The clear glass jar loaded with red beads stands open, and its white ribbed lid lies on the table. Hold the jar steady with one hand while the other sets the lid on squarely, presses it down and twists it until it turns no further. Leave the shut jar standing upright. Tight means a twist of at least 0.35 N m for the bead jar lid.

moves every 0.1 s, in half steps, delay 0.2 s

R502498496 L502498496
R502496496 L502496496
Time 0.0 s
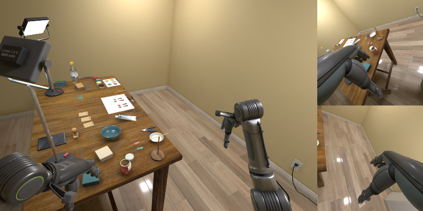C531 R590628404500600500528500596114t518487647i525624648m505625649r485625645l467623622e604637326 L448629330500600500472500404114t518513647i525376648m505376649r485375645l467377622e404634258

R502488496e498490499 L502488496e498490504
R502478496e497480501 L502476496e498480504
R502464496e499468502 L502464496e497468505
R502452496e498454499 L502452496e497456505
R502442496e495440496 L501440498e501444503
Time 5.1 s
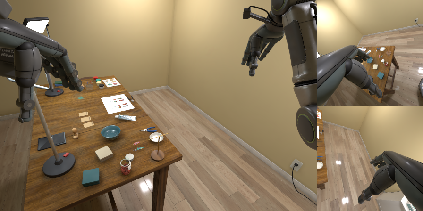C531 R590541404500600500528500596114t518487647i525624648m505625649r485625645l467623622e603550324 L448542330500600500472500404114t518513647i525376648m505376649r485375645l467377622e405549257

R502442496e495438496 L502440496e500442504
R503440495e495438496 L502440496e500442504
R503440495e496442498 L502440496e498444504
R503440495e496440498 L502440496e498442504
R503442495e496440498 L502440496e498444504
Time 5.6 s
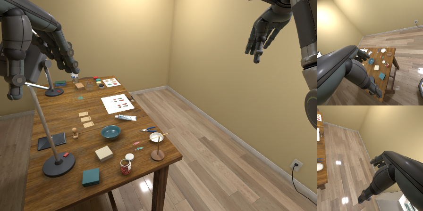C531 R590530404500600500528500596114t518487647i525624648m505625649r485625645l467623622e603538324 L448530330500600500472500404114t518513647i525376648m505376649r485375645l467377622e405537257

R503444495e496442498 L502442496e497444505
R503444495e497444501 L502444496e497446505
R501444494e497444501 L502442496e497446505
R503446495e500450504 L503446495e494448508
R503454495e505464513 L503452495e487456514
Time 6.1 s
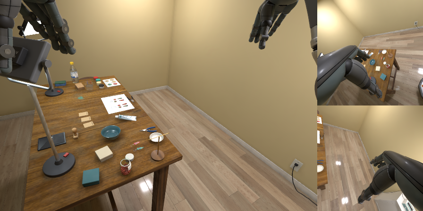C531 R590518404500600500528500596114t518487647i525624648m505625649r485625645l467623622e603527324 L448519330500600500472500404114t518513647i525376648m505376649r485375645l467377622e405526257

R503466495e505474513 L502464496e487468514
R502480496e502484510 L504478497e490480511
hold
hold
hold
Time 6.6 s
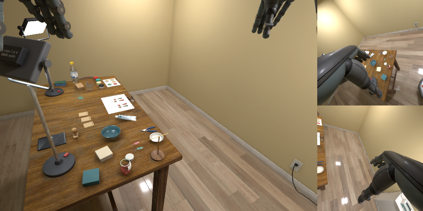C531 R590511404500600500528500596114t518487647i525624648m505625649r485625645l467623622e604520326 L448511330500600500472500404114t518513647i525376648m505376649r485375645l467377622e404518258

hold
E498504
E487524
E470554
E455583
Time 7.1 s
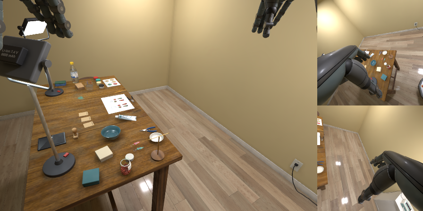C531 R590511404500600500528500596114t518487647i525624648m505625649r485625645l467623622e604520326 L448511330500600500472500404114t518513647i525376648m505376649r485375645l467377622e404517258

E447598
E451591
E465564
hold
hold
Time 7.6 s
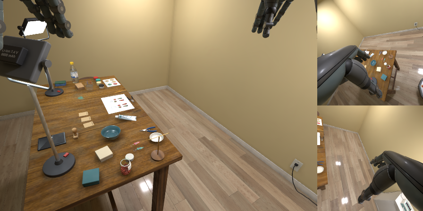C531 R590511404500600500528500596114t518487647i525624648m505625649r485625645l467623622e604520326 L448511330500600500472500404114t518513647i525376648m505376649r485375645l467377622e404517258

hold
hold
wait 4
Li501500500m501500500r500515501l500504502
Li502500500r500546492l503532508
Li503500500m502500500r502572461l507566492
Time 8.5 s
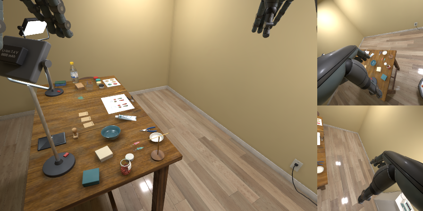C531 R590511404500600500528500596114t518487647i525624648m505625649r485625645l467623622e604520326 L448511330500600500472500404114t518513647i525376648m505376649r485375645l467377622e404517258

Lm502500500r503559441l508570458
Lr502528447l505542445
Lr501505472l501509461
hold
Lt500499500i500502501m500501500r501499496l501499494
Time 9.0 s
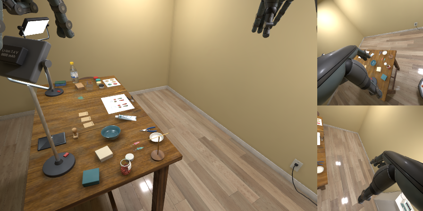C531 R590511404500600500528500596114t518487647i525624648m505625649r485625645l467623622e604520326 L448511330500600500472500404114t518513647i528376648m507376649r488453585l475456581e404517258

L504512511498502502500t500496501i500507501m500504500l501500496
L509534532495504503500t500493501i500510501m500508500
L516562558493506505500t500491501i500511500m500510500
L523584577491510505500t500490500i500510499m500511500
L528600586489512504500t500489500i500510500m500510500
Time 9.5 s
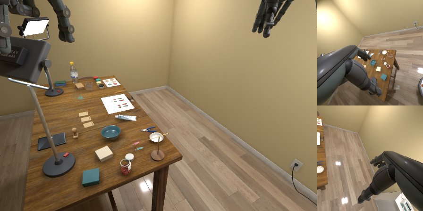C531 R590511404500600500528500596114t518487647i525624648m505625649r485625645l467623622e604520326 L448514333499600498470498405106t518507648i528385650m507381649r489452579l475454571e403517260

L532612587489514506500t500489500i500510500m500511500
L533618581491514507500t500489500i500510500m500511500
L536622575491514505500t500489500i500504500m500511500
L537624567493514503500t500497500i500504500m500505500
L537626565493514503500t500497500m500504500
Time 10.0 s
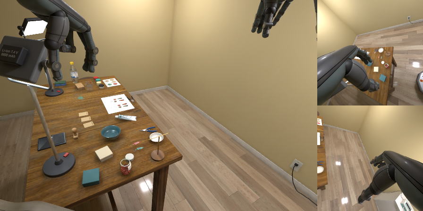C531 R590511404500600500528500596114t518487647i525624648m505625649r485625645l467623622e604520326 L453535350495599490463489408072t518490648i528401649m507399649r489452579l475454571e398523277

L536630561496514501500t500501500i500501500m500501500
L535632557496514501500t500492500i500503500m500504500r499500498l500500498e478592602
L537634555498514500500t500499500i500501500m500501500r499500500l500500499e479600600
L536634551500514500500t500498500i500502500m500502500e488578571
L535634547500514498500i500499500m500499500r500500501l500500501e490574557
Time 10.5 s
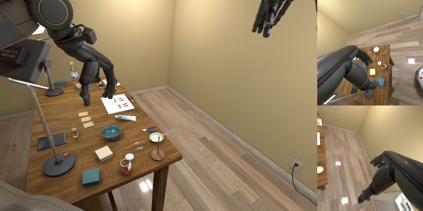C531 R590511404500600500528500596114t518487647i525624648m505625649r485625645l467623622e604520326 L460562363492599486454484413061t518484648i528404649m507405649r488452578l475453570e393537297

L531632544503512496500e489592565
L529630544505508497500
L527632545505506495500
L522632546507504495500
L520634546507502493500
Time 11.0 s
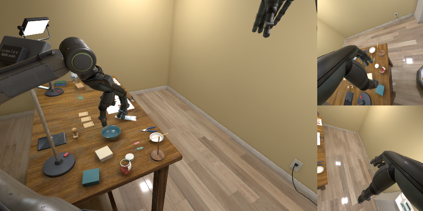C531 R590511404500600500528500596114t518487647i525624648m505625649r485625645l467623622e604520326 L466589374492599487447484417062t518484648i528404649m507405649r488452579l474453571e391554310

L517634542509500493500
L514634539511498494500
L508634536511494496500
L504636535513492496500
L501632531513490496500
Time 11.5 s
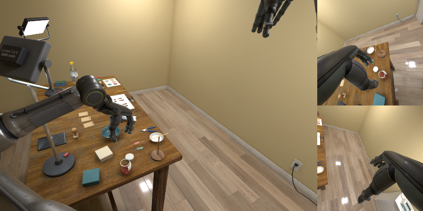C531 R590511404500600500528500596114t518487647i525624648m505625649r485625645l467623622e604520326 L470616383497600491446491417062t518484648i528404649m507404649r488452579l474453571e390580319

L496628524513488496500
L495610517511488498500
L494588509508490499500
L495556503506492499500
L498530500
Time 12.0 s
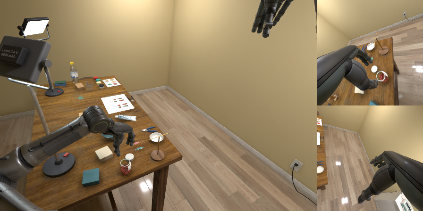C531 R590511404500600500528500596114t518487647i525624648m505625649r485625645l467623622e604520326 L470642390500600498452498413062t518484648i528404649m507404649r488452579l474453571e392607317

hold
hold
hold
hold
hold
hold
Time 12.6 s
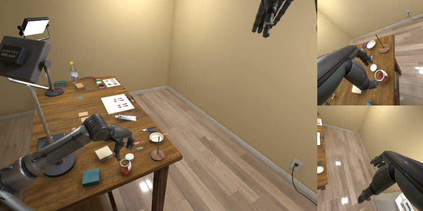C531 R590511404500600500528500596114t518487647i525624648m505625649r485625645l467623622e604520326 L470647390500600500454500411062t518484648i528404649m507404649r488452579l474453571e393615315

L501494496
L501494494
hold
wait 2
L503500496
L503518496t500496500i500504500m500504500
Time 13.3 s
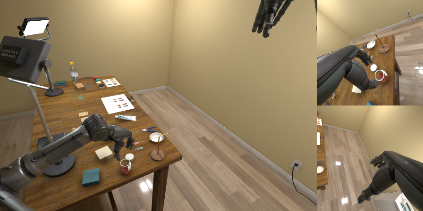C531 R590511404500600500528500596114t518487647i525624648m505625649r485625645l467623622e604520326 L470647390500600500454500411062t518484648i528404649m507404649r488452579l474453571e392614315

L503538496i500502500m500502500
L501556496t500487498i500506499m500506498r500500497l501500498
L501566496t500499500i500502500m500501500r500501500l501500500
L501562496t500495500i500504500m500504500r500500499l501500499
L501552496t500505501i500499500m500499501r500500502l500500501
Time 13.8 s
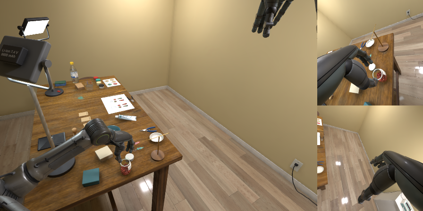C531 R590511404500600500528500596114t518487647i525624648m505625649r485625645l467623622e604520326 L470653390500600500454500411049t518476647i528408649m507409648r488452577l475453570e394620314

L503532496t500503500
Lr500500501
hold
Lt500498500i500501500m500502500
Lt500494500i500505500m500505500
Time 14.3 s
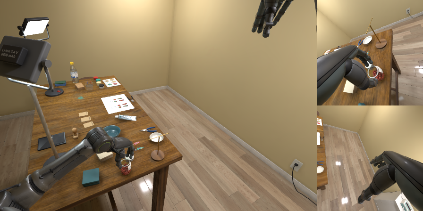C531 R590511404500600500528500596114t518487647i525624648m505625649r485625645l467623622e604520326 L470662390500600500454500411053t518480648i528408649m507409649r488452579l474453571e397630310

Lt500491500i500508500m500508500
Lt500495500i500510500m500505500
Lt500496500i500504500m500505500
Lt500497500i500504500m501500500
Li500499500m500499500
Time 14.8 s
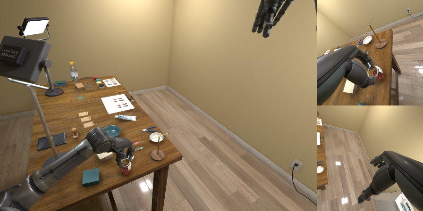C531 R590511404500600500528500596114t518487647i525624648m505625649r485625645l467623622e604520326 L470662390500600500454500411038t518472648i528417649m507416649r488452579l474453571e397630310

Lt500490498i500505499m500505498r500500498l500500499
Lt502480494i499511497m499512496r500500496l501500497
Lt502475492i498514496m499515495
R503504496t500502501i500498501m500498500r500498500l500499501 L500494498t502480494i498511497m500511496r500500496l501499497
R500522512499496504500t500505501i500495501m500495500r500495500l500496502 L500478498t501486497i499509499m500509498r500500497l501499497
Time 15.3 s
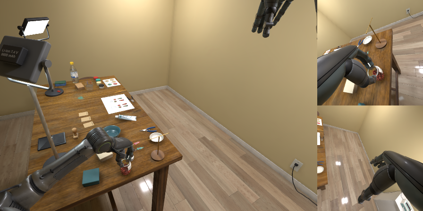C531 R590511404500600500528500596114t518487647i525624648m505625649r485625645l467623622e604520326 L470662390500600500454500411033t518469647i528419649m507417649r488452576l475453569e397630310

R499548530499490506500t500508501i500492501m500492500r500492500l500494503 L500456498500502500500t501487497i499508499m500508498r500500497l501499497
R495576552498484510500t500509500i500491500m500490500r500490500l500493503 L504426499500504500500t501487497m500508498r500499497l500499497
R493598566500480512500t500510500i500490500m500489500r500489500 L506404501500506500500t501488497i499507498m500507498r500499497l500500497
R490614571499478516500t500510500i500490500m500489500r500489500l500496502 L513384508500508500500t501489497i499506498m500506498r500499497l500500497
R486622571501478518500t500503500i500495500m500495500r500495500l501495503 L518372513500510500500r500499497l500499497
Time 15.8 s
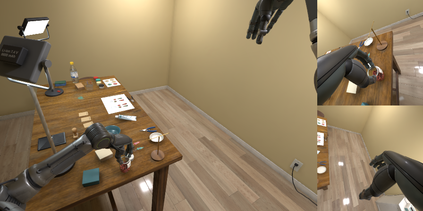C531 R589519410497600499523502597099t518497648i525613650m505615649r485615645l467616626e605524328 L470655390500600500453500412033t518470648i528419649m507418649r488452571l475452564e395625312

R485624566501478520500t500510500i500497500m500498500r500495500l501493503 L530370524500512500500t501487497m500507498
R483626564502478523500t500501500i500501500m500499500r500499500l501493503 L539374531500512500500t501485497i499507499r499499498
R480630559502478523500t500504500i500498500m500495500r500496500l500498501 L554384542500514500500t501484496i499508498m500508497r499498499l500499499
R478634555502480525500t500501500i500497500l499499500 L564392552500514500500t501483496
R477636549501482527500m500497500r500498500 L577404562500516500500t501484496r500498499
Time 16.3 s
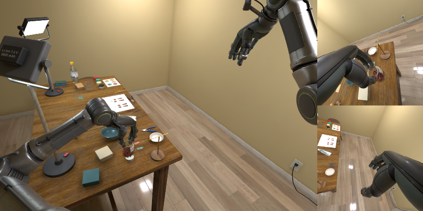C531 R585543425485599497507504600082t518507648i525607650m505607649r485606645l468606630e610542337 L475631395500600500447500415033t518470648i528419649m507418649r488451567l474451561e396609324

R476636543503482529500t500507500i500498500m500498500 L584416567500516502500
R475638536503482531500t501518499i500493500m500495500 L593430571500516502500
R474640532502484533500t500499500i500499500m499500500 L599440574500516502500
R473640526504486537500m500502500 L603452575502516500500
R472642520503488539500m500503500 L607462575502516500500
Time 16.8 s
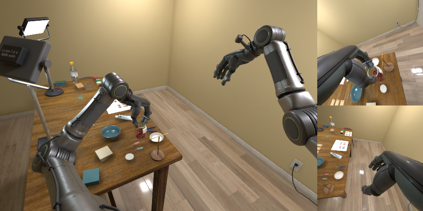C531 R579570435467594495493503600063t519519648i525600650m505600649r485603645l468601631e615565342 L490614408500600500438500421033t518470648i528420649m507418649r488448567l474450560e419615349

R473644514503490541500 L609474576502516500500
R472646507503492543500 L611484574502516500500
R473646501504496547500 L613496572502514500500
R476644496504498549500 L614506570502514500500
R482640489503502551500 L614520566502512500500
